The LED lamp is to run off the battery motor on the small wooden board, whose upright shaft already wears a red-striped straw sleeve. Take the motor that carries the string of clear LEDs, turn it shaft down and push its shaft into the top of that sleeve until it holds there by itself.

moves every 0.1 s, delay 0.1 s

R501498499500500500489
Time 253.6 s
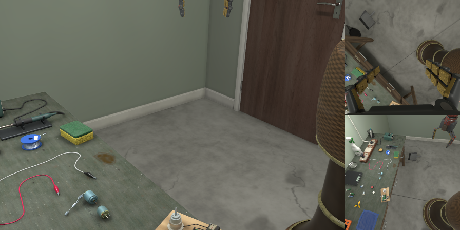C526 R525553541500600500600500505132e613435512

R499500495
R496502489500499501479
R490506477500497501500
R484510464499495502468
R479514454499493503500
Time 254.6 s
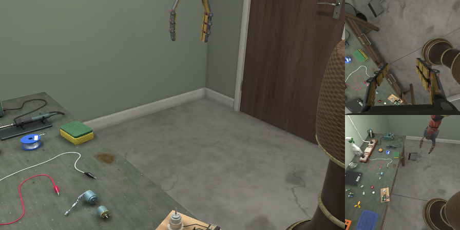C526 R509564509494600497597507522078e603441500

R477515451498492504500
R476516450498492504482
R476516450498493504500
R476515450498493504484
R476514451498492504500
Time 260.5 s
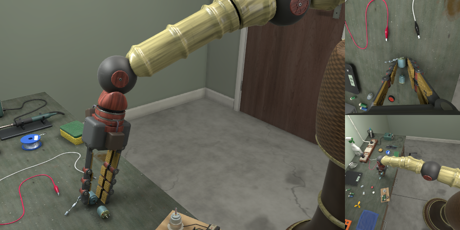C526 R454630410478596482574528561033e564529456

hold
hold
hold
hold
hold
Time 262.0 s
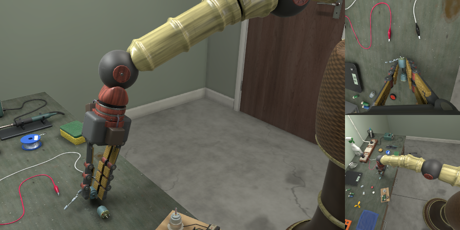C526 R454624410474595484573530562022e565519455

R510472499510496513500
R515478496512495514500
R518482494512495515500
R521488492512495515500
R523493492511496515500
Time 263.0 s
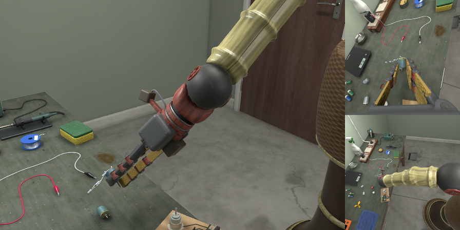C526 R473613403431572509544532584022e591499442

R523498492511495516500
R523498492511495516500
R523498491511495516500
R523497491511495516500
R523497491512496516500
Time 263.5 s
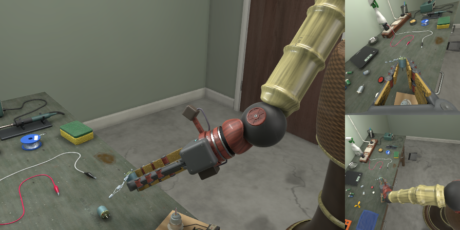C526 R484613398414549513528525593022e604508439

R523498492512496516500
R523499491511495516500
R523498492511495516500
R524497492511495516500
R524498492511496516500
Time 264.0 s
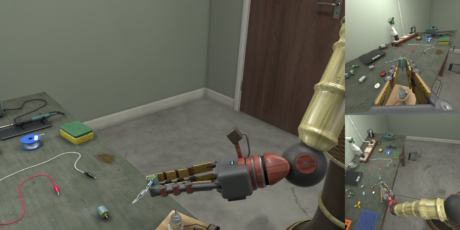C526 R495612393403522512515512598022e612519435

R522498492511496515500
R521500493510496513500
R519500494508497511500
R515503496
R509503498502499503500
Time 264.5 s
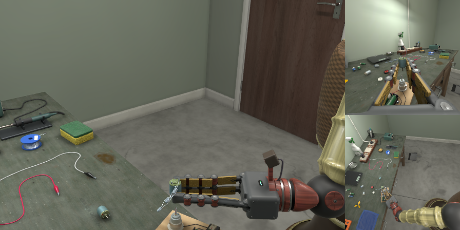C526 R505613389400501507507500600022e616529431

R503501500
Re501509500
hold
R501498501
hold
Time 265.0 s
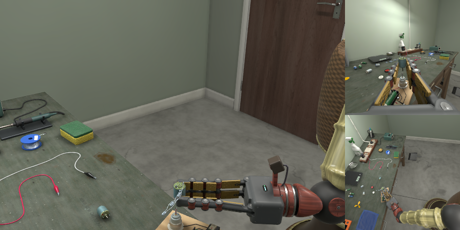C526 R506614388400500507507500600022e616530432

hold
hold
R499498501
hold
R499498501
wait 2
R500499500
R499499500
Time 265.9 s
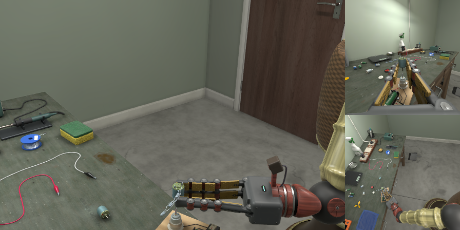C526 R505614388400500507507500600022e616531432

R498500500
R499501500
R500501501
R500500501
R500498501
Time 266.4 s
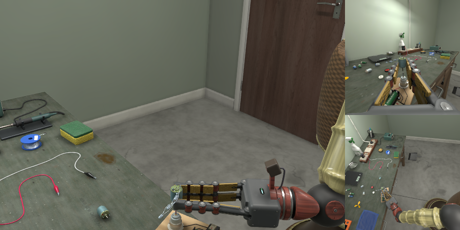C526 R504616388400500507507500600022e615532431

hold
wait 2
R501498501
R501499501
R501500501
R501500501
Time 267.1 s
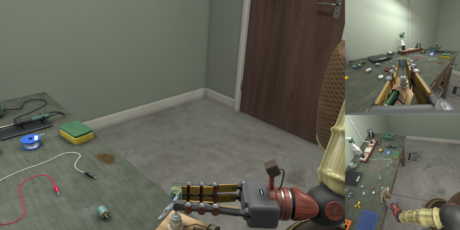C526 R504616388400500507507500600022e615533431

R501500501
R501500501
R501500501
R501500501
hold
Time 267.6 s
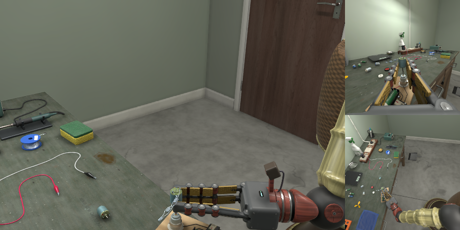C526 R504617388400500507507500600022e615534431

hold
R501498501
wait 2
R501502501
R501506501500500500515
R501506501
R501503501500500500500
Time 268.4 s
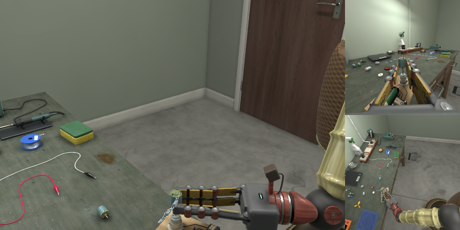C526 R504619388400500507507500600022e615536431

hold
R501497501
hold
hold
hold
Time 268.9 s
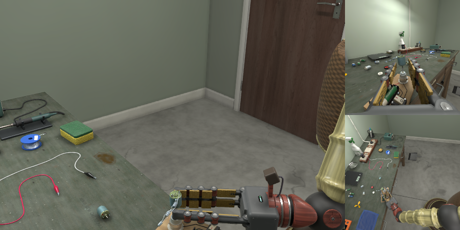C526 R504620388400500507507500600038e615536431

hold
R499495501
R498493501500500500473
R499493501
hold
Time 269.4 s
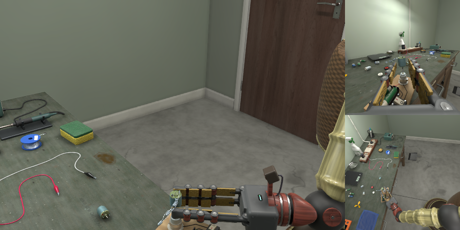C526 R503619388400500507507500600038e615535431

hold
hold
hold
hold
hold
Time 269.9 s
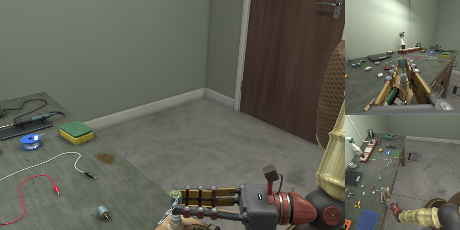C526 R504619388400500507507500600023e615535431

hold
hold
R501497501500500500515
hold
hold
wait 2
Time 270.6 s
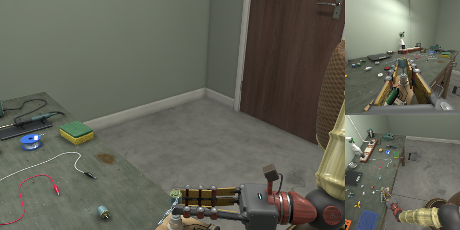C526 R504618388400500507507499600031e615535431

hold
hold
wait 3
R504498501
R508498501
R516498500e509503499
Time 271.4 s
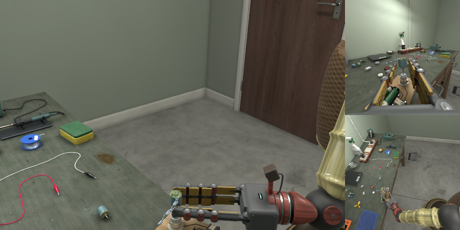C526 R505619388400500507507499600038e615534431

R523497499
R531495498
R535490498
R534481498
R529473499
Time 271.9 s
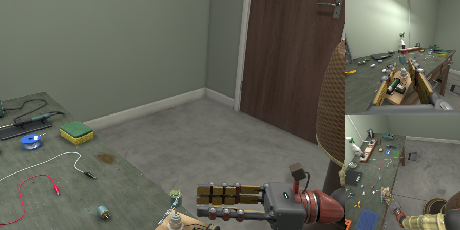C526 R519616387400500507507499600038e623528430

R522469500
R517471500
R511477500
R507485500
R504492500
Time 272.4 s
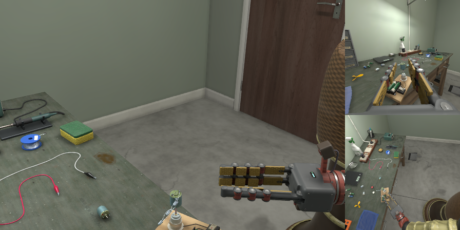C526 R527604386400501507507499600038e628517431

hold
hold
hold
Re495499491
Re495499491
hold
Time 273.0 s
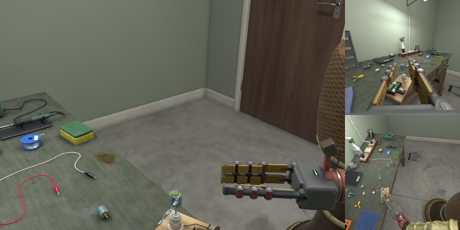C526 R527604386400500507507500600038e628516430

hold
hold
hold
hold
hold
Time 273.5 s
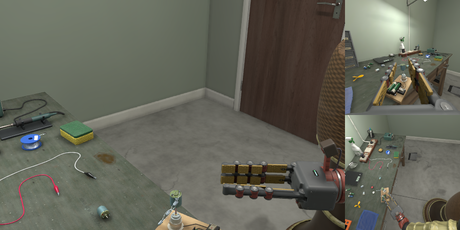C526 R527604386400500507507499600038e628516430

hold
hold
hold
hold
hold
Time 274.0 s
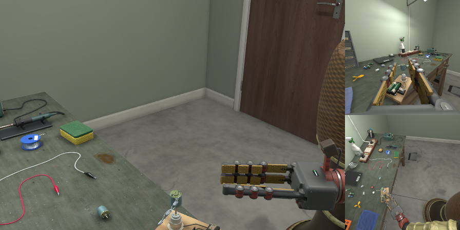C526 R527604386400500507507499600038e628516430

done
